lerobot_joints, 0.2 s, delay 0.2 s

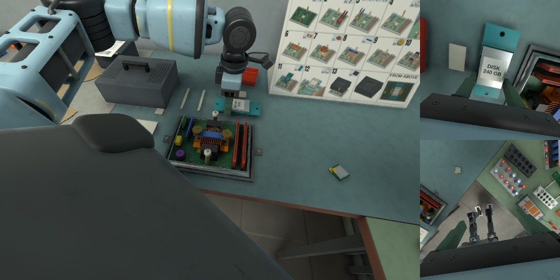R joints 151 42 -71 109 -55 116 -101, 387 -192 316, 0 0 -100, 0 -100 0, 110. L joints 131 51 -102 99 94 -84 -9, 539 290 25, -1 1 -100, -83 -56 0, 57. Torso joints 308. Base. Head 43 54. Camera 198 50 399, 43 40 -81, 69 -73 0
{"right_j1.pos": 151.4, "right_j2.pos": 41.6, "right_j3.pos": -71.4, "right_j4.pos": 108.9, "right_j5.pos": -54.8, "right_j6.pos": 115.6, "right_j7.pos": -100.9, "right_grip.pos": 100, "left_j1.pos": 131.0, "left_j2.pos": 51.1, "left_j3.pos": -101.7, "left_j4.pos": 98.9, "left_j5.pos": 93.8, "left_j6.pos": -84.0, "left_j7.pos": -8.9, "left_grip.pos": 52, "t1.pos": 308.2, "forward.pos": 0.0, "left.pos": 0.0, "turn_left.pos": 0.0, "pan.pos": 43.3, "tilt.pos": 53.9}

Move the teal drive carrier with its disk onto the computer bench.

{"right_j1.pos": 151.4, "right_j2.pos": 41.6, "right_j3.pos": -71.4, "right_j4.pos": 108.8, "right_j5.pos": -54.9, "right_j6.pos": 115.6, "right_j7.pos": -101.0, "right_grip.pos": 100, "left_j1.pos": 130.1, "left_j2.pos": 51.1, "left_j3.pos": -101.8, "left_j4.pos": 98.9, "left_j5.pos": 93.2, "left_j6.pos": -83.3, "left_j7.pos": -8.8, "left_grip.pos": 48, "t1.pos": 308.0, "forward.pos": 0.0, "left.pos": 0.0, "turn_left.pos": 0.0, "pan.pos": 43.2, "tilt.pos": 53.9}
